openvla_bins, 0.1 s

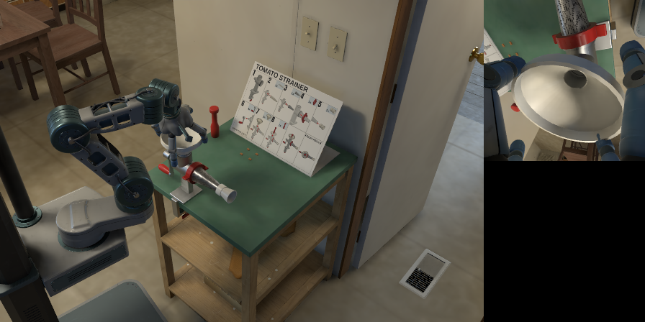R -194 -82 1601, 9 41 91, -97 -16 17, 132, tips 0 -75 157, 98 0 156, 0 77 158, -97 0 156. Base. Camera 2031, 0 -75 -66

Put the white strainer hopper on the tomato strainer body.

128 129 130 128 128 128 187 128 128 128 128 128 128 128 128 128 128 128 128 128 128 128
